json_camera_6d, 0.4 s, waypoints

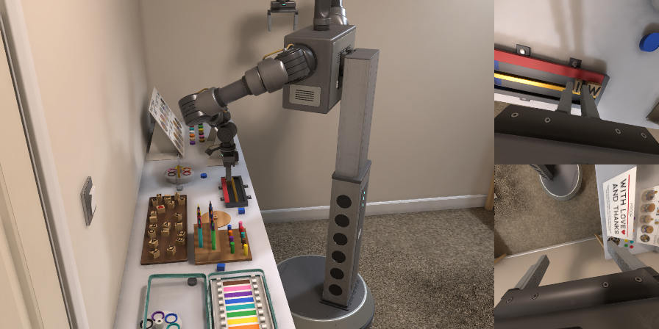R 166 -643 2119, 1 90 43, -99 6 -11, 110. L -81 54 1959, 1 90 43, -14 -42 90, 16. Base. Camera 1706, -1 -91 -42
{"right": {"position": [0.166, -0.643, 2.119], "rotation": [0.121, 0.423, -0.898, -0.993, 0.061, -0.105], "gripper": 0.110}, "left": {"position": [-0.081, 0.054, 1.959], "rotation": [-0.990, 0.068, -0.122, -0.139, -0.420, 0.897], "gripper": 0.016}, "base": [0.000, 0.000, 0.000]}

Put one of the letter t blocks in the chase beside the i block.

{"right": {"position": [0.166, -0.643, 2.118], "rotation": [0.121, 0.423, -0.898, -0.993, 0.061, -0.105], "gripper": 0.110}, "left": {"position": [-0.141, 0.049, 1.923], "rotation": [-0.845, 0.233, -0.481, -0.534, -0.356, 0.767], "gripper": 0.027}, "base": [0.000, 0.000, 0.000]}
